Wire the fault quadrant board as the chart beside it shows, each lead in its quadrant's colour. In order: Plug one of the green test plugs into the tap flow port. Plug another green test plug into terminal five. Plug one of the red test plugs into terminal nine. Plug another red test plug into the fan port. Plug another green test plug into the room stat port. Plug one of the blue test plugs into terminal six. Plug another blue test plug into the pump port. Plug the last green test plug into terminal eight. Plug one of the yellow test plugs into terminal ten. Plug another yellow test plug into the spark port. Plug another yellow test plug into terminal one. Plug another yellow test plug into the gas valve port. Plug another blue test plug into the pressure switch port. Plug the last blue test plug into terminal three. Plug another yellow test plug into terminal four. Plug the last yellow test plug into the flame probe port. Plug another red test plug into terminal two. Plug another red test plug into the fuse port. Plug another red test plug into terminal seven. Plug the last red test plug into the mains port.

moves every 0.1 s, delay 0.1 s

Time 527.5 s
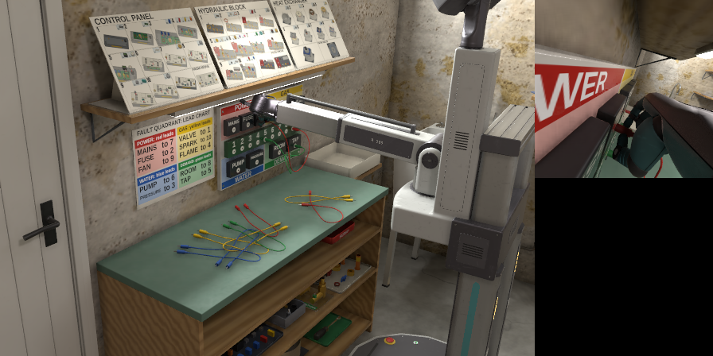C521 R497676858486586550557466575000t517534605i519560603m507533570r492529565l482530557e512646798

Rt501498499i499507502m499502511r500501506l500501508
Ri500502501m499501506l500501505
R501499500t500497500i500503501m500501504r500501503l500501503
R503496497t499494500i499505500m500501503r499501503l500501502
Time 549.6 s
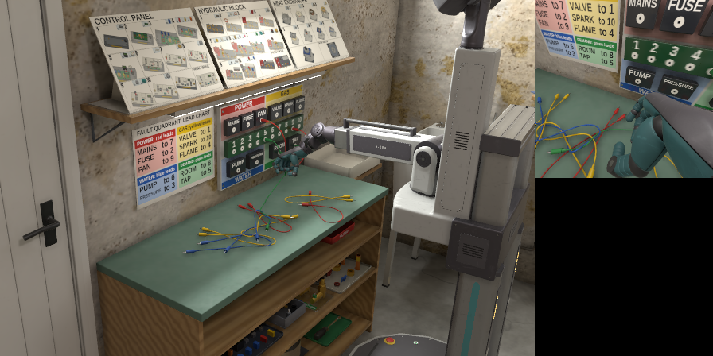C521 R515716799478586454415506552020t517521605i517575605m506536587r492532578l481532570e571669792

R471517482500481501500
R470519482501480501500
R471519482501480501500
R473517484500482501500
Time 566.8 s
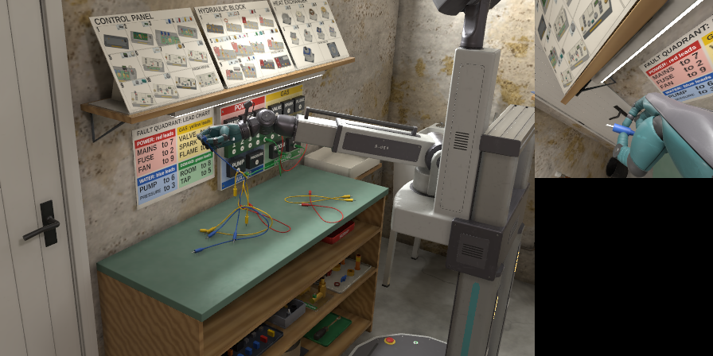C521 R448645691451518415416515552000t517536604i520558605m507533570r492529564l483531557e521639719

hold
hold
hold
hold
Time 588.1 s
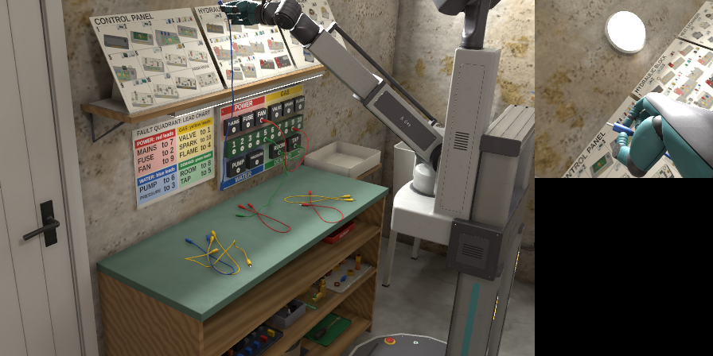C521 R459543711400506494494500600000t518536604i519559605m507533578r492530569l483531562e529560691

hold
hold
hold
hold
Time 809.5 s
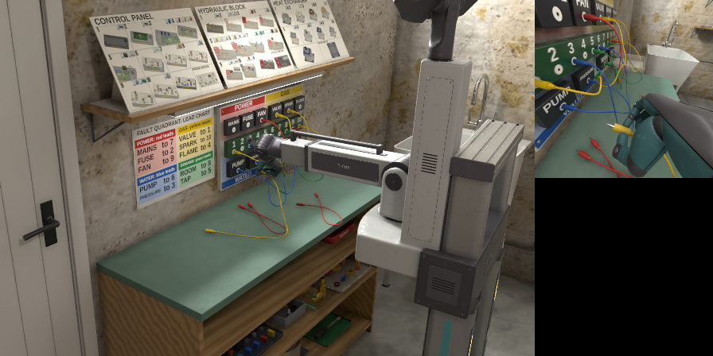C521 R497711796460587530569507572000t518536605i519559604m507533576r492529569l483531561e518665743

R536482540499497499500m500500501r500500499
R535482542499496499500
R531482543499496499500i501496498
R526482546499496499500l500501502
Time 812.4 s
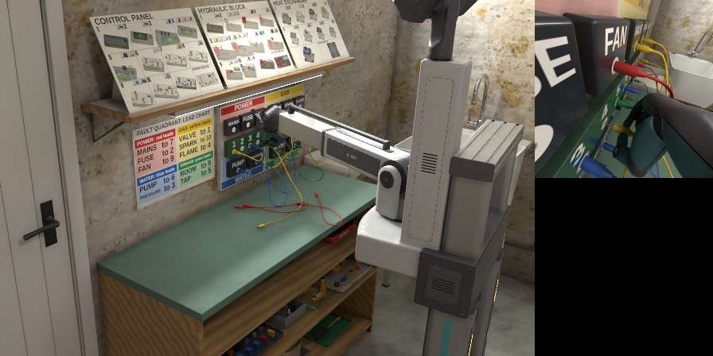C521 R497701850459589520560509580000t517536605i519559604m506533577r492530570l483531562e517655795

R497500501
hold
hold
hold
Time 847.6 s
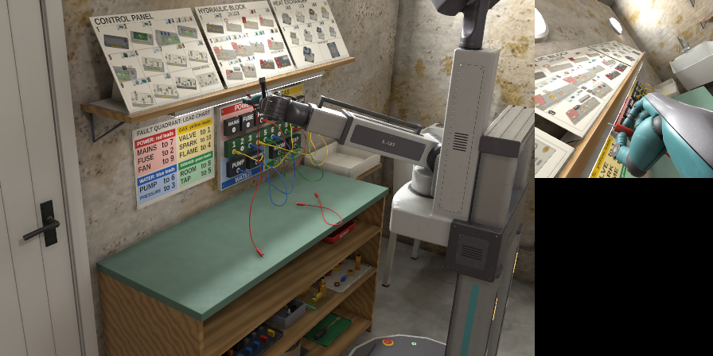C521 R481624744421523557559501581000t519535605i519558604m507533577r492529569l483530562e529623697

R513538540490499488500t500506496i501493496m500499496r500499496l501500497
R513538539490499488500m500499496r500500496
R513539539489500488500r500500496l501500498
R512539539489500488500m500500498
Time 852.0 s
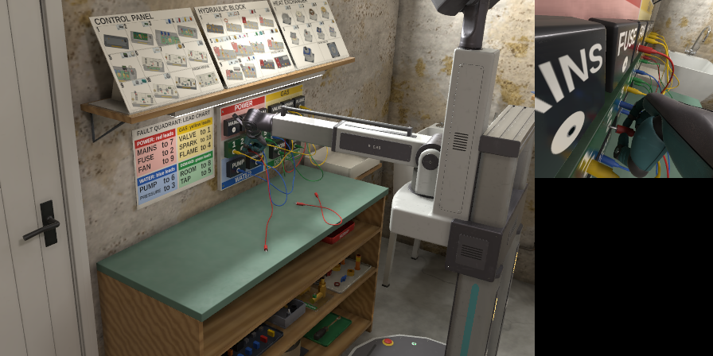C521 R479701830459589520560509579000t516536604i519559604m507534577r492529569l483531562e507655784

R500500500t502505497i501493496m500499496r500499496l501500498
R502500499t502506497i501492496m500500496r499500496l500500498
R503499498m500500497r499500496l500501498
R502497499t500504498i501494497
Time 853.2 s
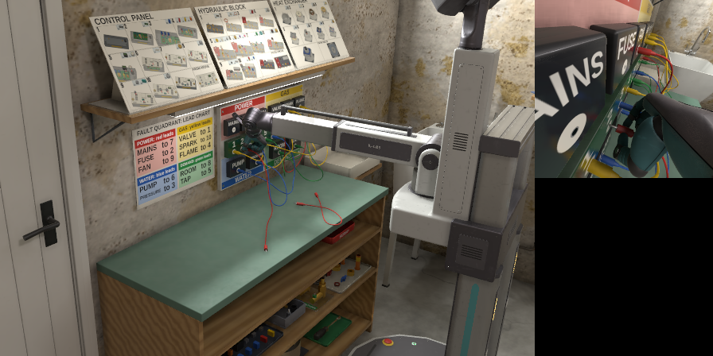C521 R479699830459589520560509579000t517536604i519559604m507534576r492530569l483531561e507654784

Rt502505497i501493496m500499497r500499496l501500498
R500500501t502506497m500499496l501500497
R502500499i501492496m500499496r499499496
R503501499m500500497r499500496l501501498
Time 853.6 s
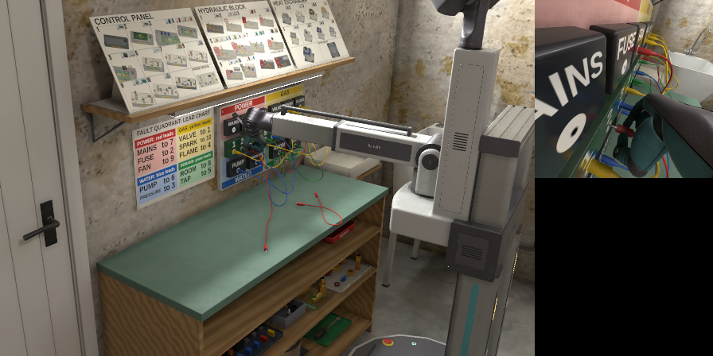C521 R479699830459589520560509579000t517536604i519558604m507533574r492529567l483530560e507654784

R502504499t500504498i501494497
R500504500t500503499i501496498m500500501r500501499l501500501
R499502501t500503498m500500504r500500502l501500504
R498500503m500500505r500500503l501500505
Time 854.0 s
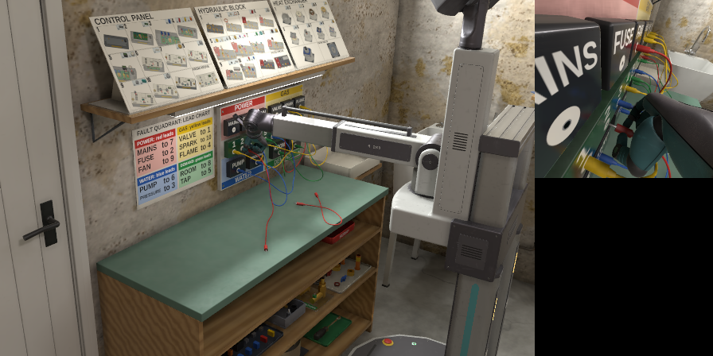C521 R480701829459589520560509579000t518535605i519558604m507533571r492529565l483531557e508655783

R497500503
R497500503
Ri501495497m499501501r499500500l500500502
Rt501504498i501494497
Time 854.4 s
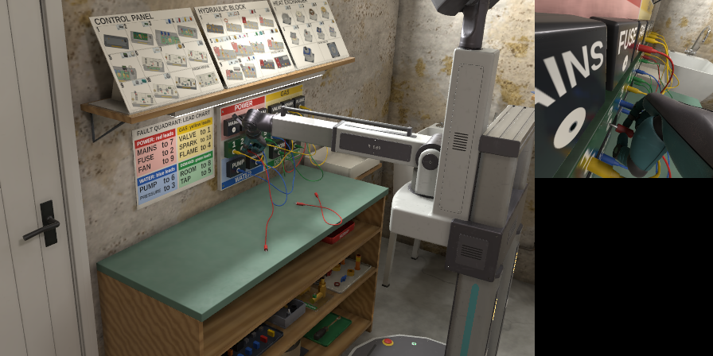C521 R479701830460589520560509579000t517535605i519559605m507533576r492529569l483531561e507655784

Rm500500499r500500498l501500500
Rt501505497i501494496m500500497r500500496l501500499
R500500501i501493496m500499496l501500497
R503500499t501506497m500499496r500500496
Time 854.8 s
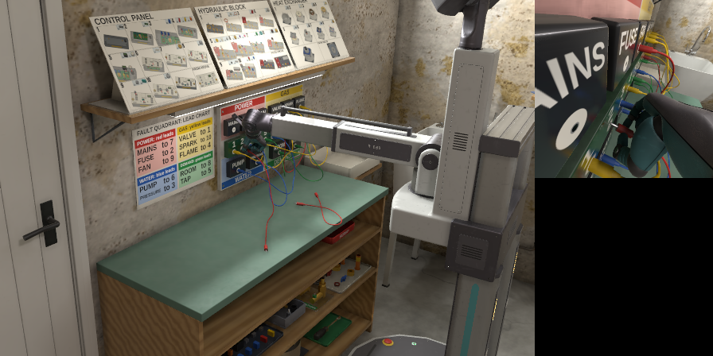C521 R479701830459589520560509579000t517536604i519558604m507533575r492529568l483530561e507655784

R505500497i501493496m500499497r500500496l501501498
R505502496t501504498i501494497
R504503497t501502499i501496498m500500501r500500499l501500501
Rm500501503r499500502l501500504
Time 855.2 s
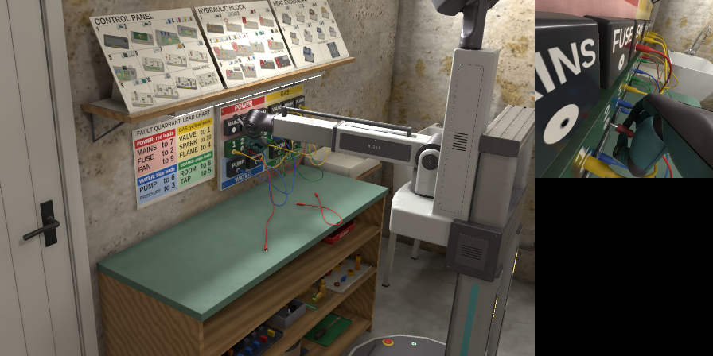C521 R480701829459589520560509579000t517536605i519558604m507532571r492529565l483531557e508656783

R501501500t500503498m500501505r499500503
Rl501500504
hold
Rm500500502r500500501l501500503
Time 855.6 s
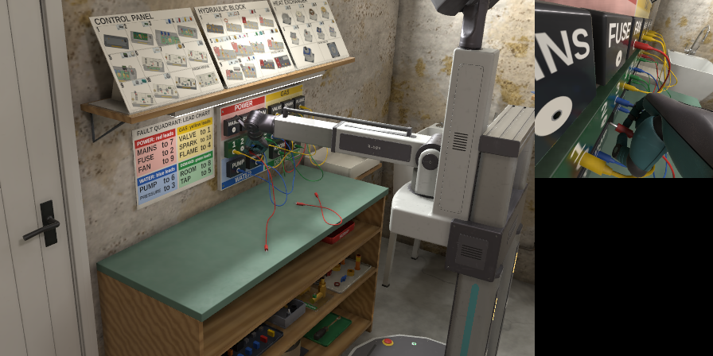C521 R481702828459589520560509579000t518535605i519558604m507533576r492529568l483531561e509656782

hold
hold
R503500499
R507500496
R513499491
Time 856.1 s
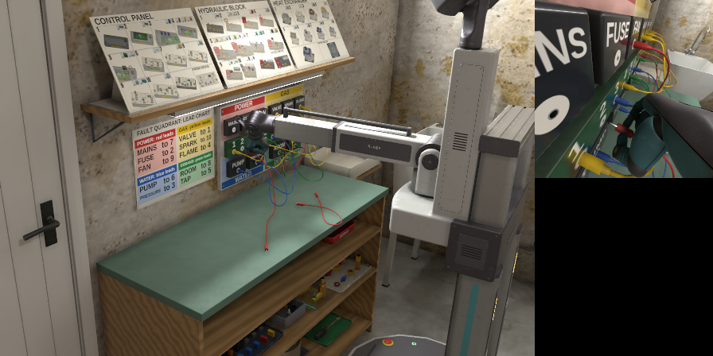C521 R481702827459589520560509579000t518535605i519559604m507533577r492530570l483530563e509656782

R519498486
R521491480501499500500
R520483475503499500500
R515484467504500500500
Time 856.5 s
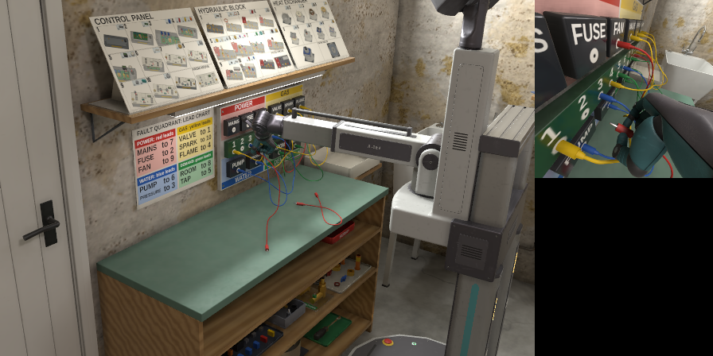C521 R489699820459589521560508580000t518535605i519559604m507533577r492530570l483530563e517655776

R508491460505500499500i501495497r500500498l501501500
R500507459505499499500t500504498i501494497m500500498r500500497l501501499
R495525462504499500500t500505497m500500497r500500496l501501498
R491539469502500500500m500500496r500499496l501500498
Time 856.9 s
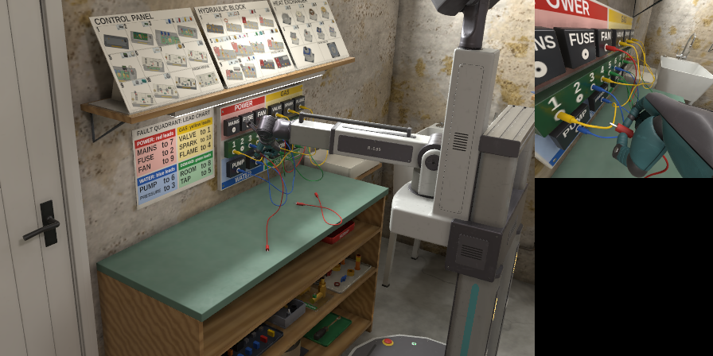C521 R492698804459587528559502581000t518535605i519558604m507533577r492530569l483531561e522654759

R489546475501500500500t501504498i501495497r500500496
R489550481i501494497m500500499
R489552486500500500500t501505497m500500499
R490553490i501493496m500500498r499500497l500500499
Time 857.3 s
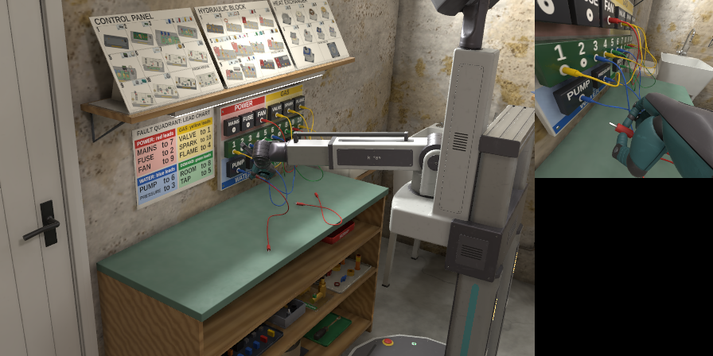C521 R487718794459586530559501581000t518535605i519558604m507533574r492529566l483531559e519671749

R490554492499500500500t500506496
R491551494498500501500m500500498l501500499
R493549496
R495541497498501500500m500500498r500500498
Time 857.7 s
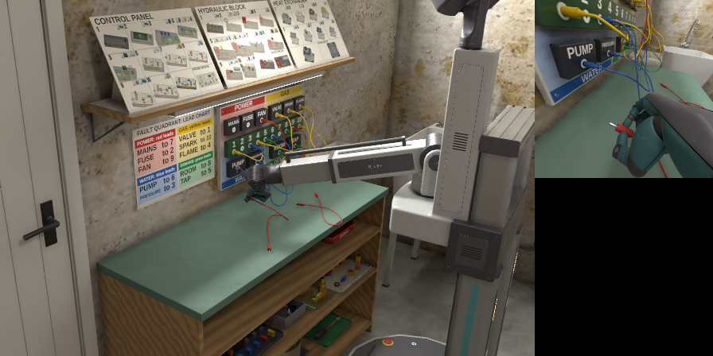C521 R483741790458586529559502580000t518536604i519558604m507533571r492529565l482531558e514690746

R497533498
R499523500
R500516501t501505497l501500500
R501508501i501494497
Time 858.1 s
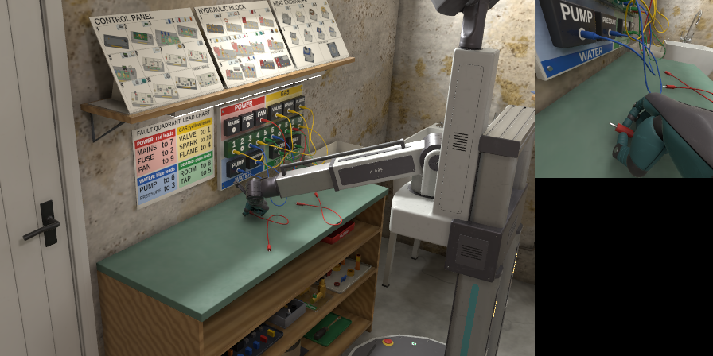C521 R482753789459587528560502580000t518536604i519558604m507533570r492529564l483530557e511702745

Rt500502499i500496498m500500501r500500499l501500501
Rm500500504r499500502l501501503
R500500501m500500505r499500503l501501505
Rt500503498m500500505r499501503
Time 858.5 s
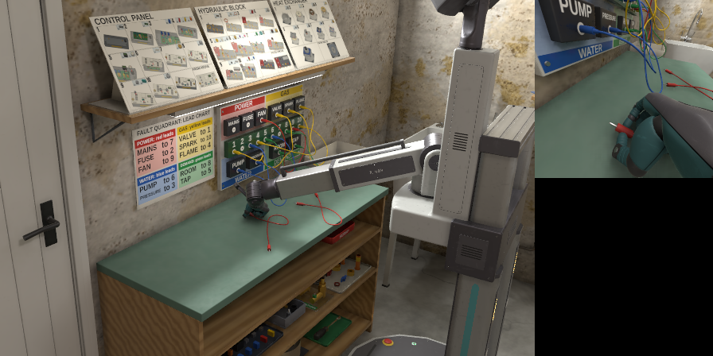C521 R482755789459587528560503580000t518535605i519558604m507533572r492529565l483531558e512704745

Rt500502499i500498499m500500501r500501500l500500501
Rt500501500i500501500m500500498r500500497l500500498
Rt500499500r500500497
Rm500500498r500499498
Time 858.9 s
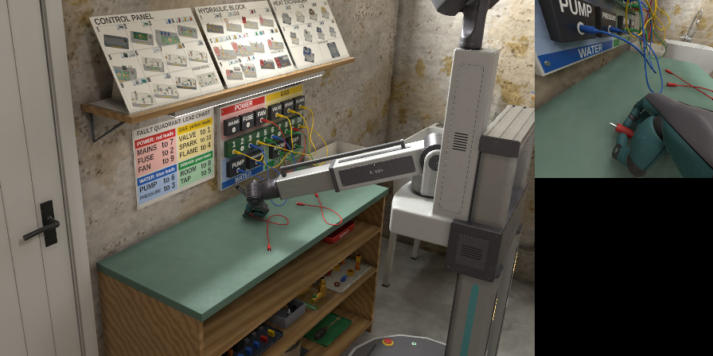C521 R482755789459587528560503580000t518535605i519560605m507533574r492530566l482531559e512704745

Rt500499499i500501500m500500498l501500499
Rt500498499
Rt500494501i499505501m499500500l501500500
Rt500492500i499508501m500501503r500500503l500500506
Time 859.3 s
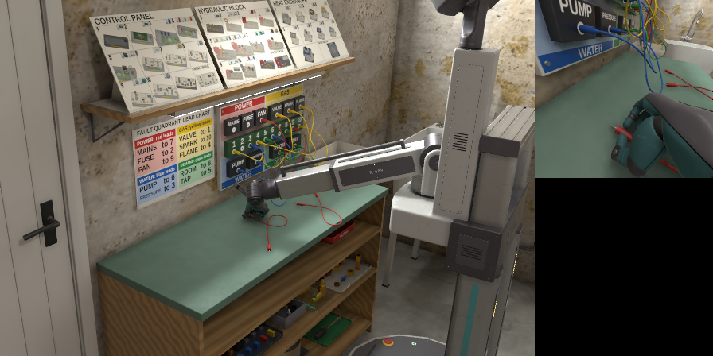C521 R482755789459587528560503580000t518533604i519561605m507533572r492529565l482531558e512704745

Rt499491500i498510500m500500507l500500508
Rt499491501i499510500m500501506r499502509l500500505
Rt499495500m499503509l501500505
Rm499503508r499502506l501500504
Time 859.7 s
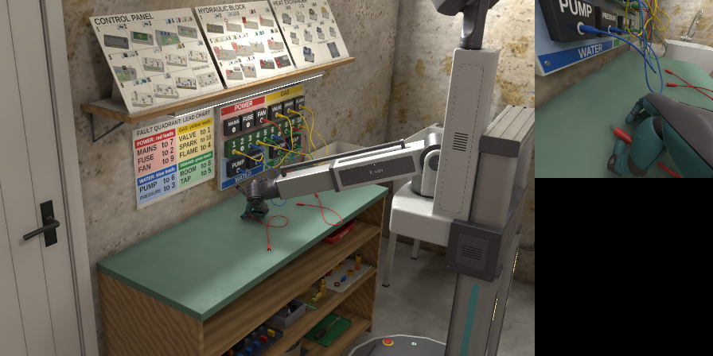C521 R482755789459587528560503580016t517522606i517573605m507533578r492530572l482530564e512704745

Ri500502500m500502507l501501504
Rm500501504r500501502
Rr500500502l500501502
Rl500501502
Rl500501502
Rl500501502
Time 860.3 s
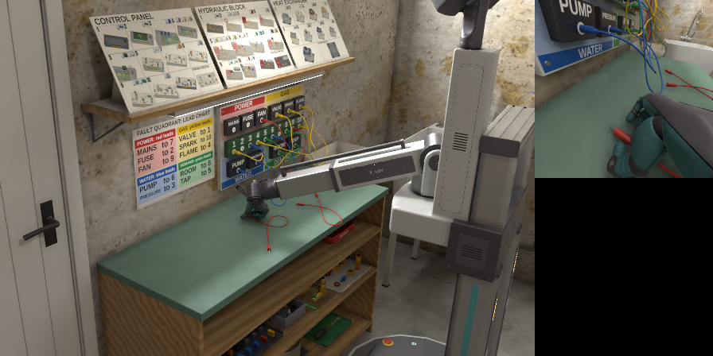C521 R482755789459587528560503580020t517521605i517576606m506536586r491531579l482532569e512704745

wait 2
R499497499500507500500t500503499i500496500
R498495497500514500500t500505499i500495500
R497497496500518500500i500495500
R498500496500518500500t501504500i501495500
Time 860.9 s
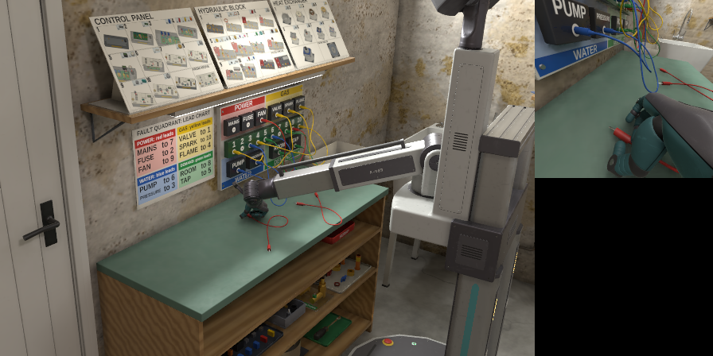C521 R482754788461587532568503574016t517523604i517573606m506536586r491531579l482532570e508703745

R499504498500513500500i501495500
R499507500500507500500i501495499
R500509501t500502500i500495499
R500508501t500503500i501495499
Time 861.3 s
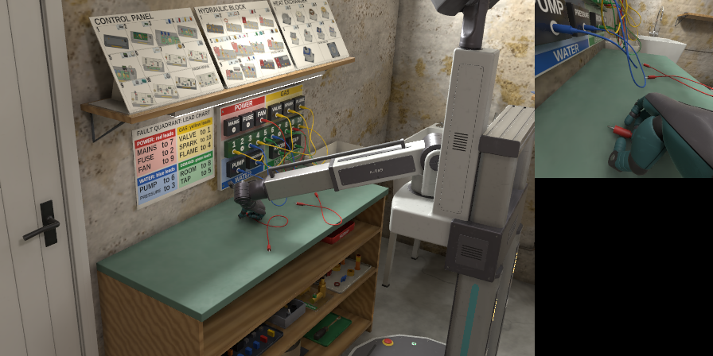C521 R481755787468586539580503559009t518527604i518567605m506536586r491531579l482532570e500705744

R500506501t500503500i500496500
R499507500t500503500i500496500
Rt499503500i500496500
R499506501t499504500
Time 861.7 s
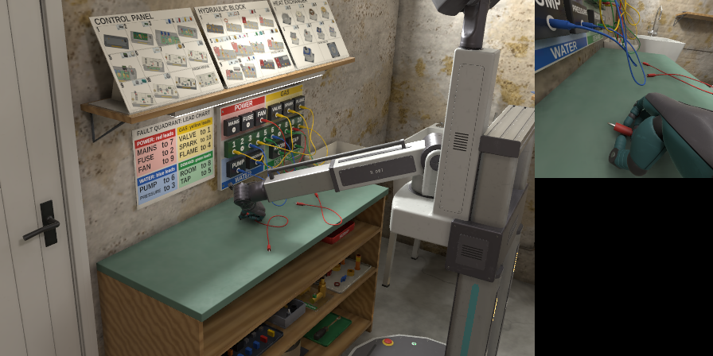C521 R482756787468586539581503559004t519530604i519561603m506536586r491531579l482532570e500706744

R499505502t498504500i499502501
R500504502t498505500
R500503502t498503499i500498500r500500499
Rt500509496i502490496m500499497r500499496l501500498
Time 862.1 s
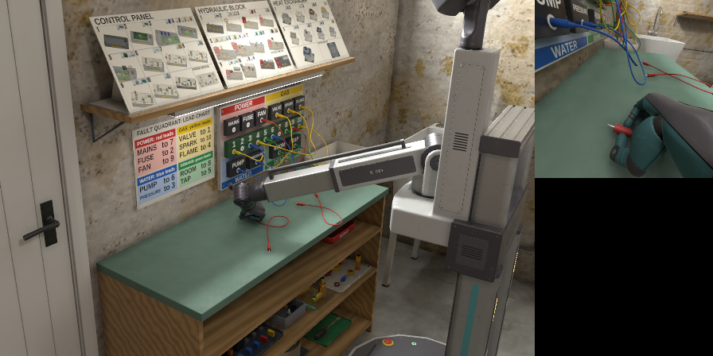C521 R481756787468586539581503559000t519533604i519559603m506536586r491531579l482532570e500706744

Rt500516492i503484491m500498496l501499496
Rt501518490i504483488m500498496r500499496l502499496
Rt501517491i503485490m500498496r500499496l502499496
R499499501t500514493i502488493m501498496r500499496l502500496
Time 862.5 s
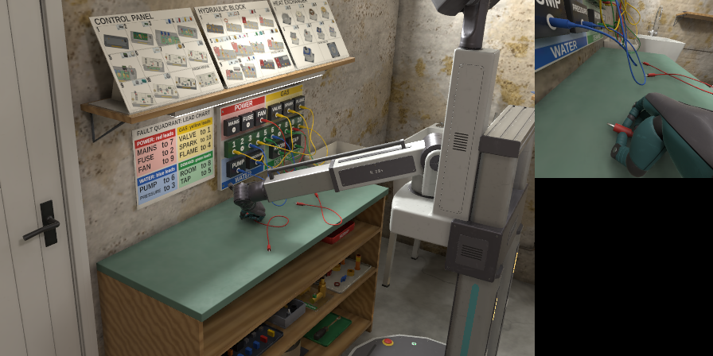C521 R482756787468586539581503559000t519535603i520556603m506535583r491531576l483531567e500706744

R500493502t500511494i502490494m501499496r500499496l501499496
R501482502t500508495i502492495m500499496r500499496l501499496
R503471502500498500500t499504497i500495497m500499496r500499496l500499496
R508461505500496501500t499502498i499496498m500499496r500499496l500500498
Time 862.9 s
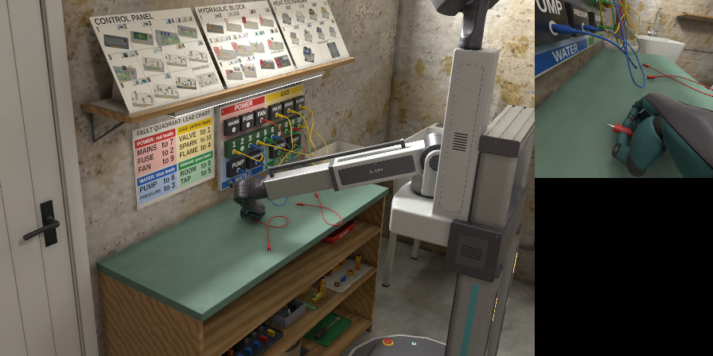C521 R482753788468586539581503559000t519536605i520557604m507533578r491529572l484530561e500703744

R514455509499494501500m500500497r500499496l500501499
R521452512499493501500i501496498r500500497l500501501
R525453515499492501500t500502498m500501500l500501502
R527453517499492501500i501494497r500501498
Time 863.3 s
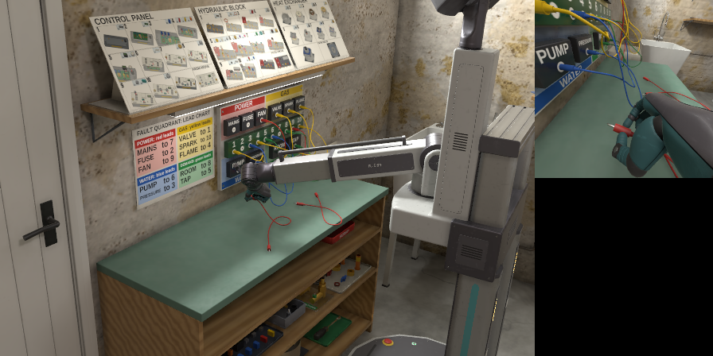C521 R487735790464586535576504565000t518536605i519558604m507532574r492528568l484531559e510687746

R528454520499493501500t500503497m500500499l500500501
R526455521499493500500t500504497i501493496m500500498r500500497l500500499
R524455523498493500500m500500497r500500496
R519456526498494499500t500505497m500500497r500500496l501500499
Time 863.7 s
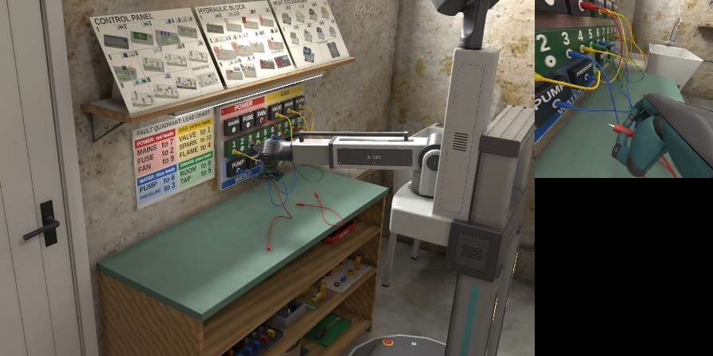C521 R498715797460587529568507573000t519535604i519558604m507533573r492529568l483531559e525669753

R513457529498494499500t500504497r500500496l501500499
R497468531498495499500
R483480533498496499500
R470493533
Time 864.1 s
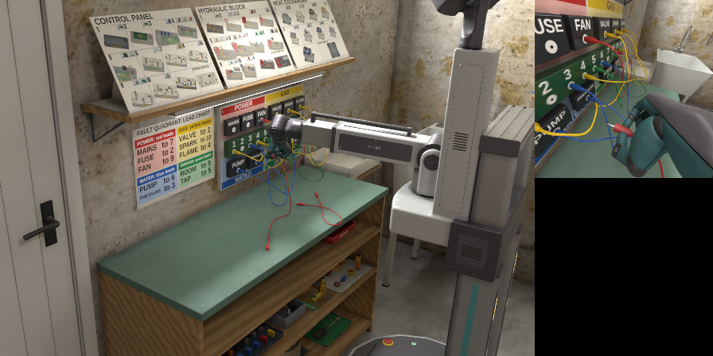C521 R503697809458588522561509579000t519535604i519558604m507533571r492529565l483531557e532653763

R464501531
R464508528
R469512524
R478512517
